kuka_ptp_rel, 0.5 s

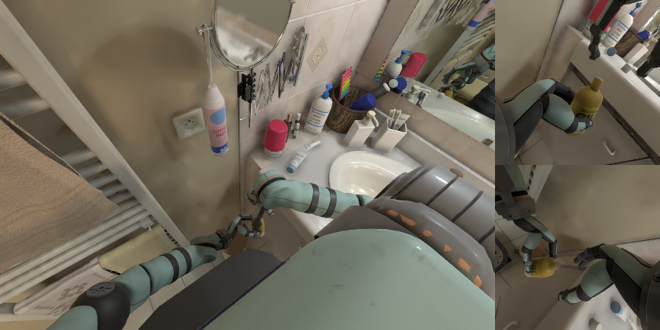R joints -4 41 -32 131 46 -111 69, 263 -249 841, -28 -24 -93, 94 10 -31, 58, tips 13 4 104, 20 74 105, 6 75 105. L joints 44 -6 -108 42 36 26 97, 244 -221 746, -56 -77 -29, -83 50 25, 27, tips 13 -17 104, 17 -57 105, 4 -57 106. Torso joints 336. Camera 74 -44 1456, 47 -34 -82, -56 -83 2

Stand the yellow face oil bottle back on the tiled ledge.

R: PTP_REL {A1 -6.40, A2 -16.40, A3 6.54, A4 -1.60, A5 -10.27, A6 -8.38, A7 25.82}
R: GRIP(58.2)
L: PTP_REL {A1 0.05, A2 -0.10, A3 -0.03, A4 -0.09, A5 0.03, A6 -0.06, A7 0.10}
L: GRIP(12.3)
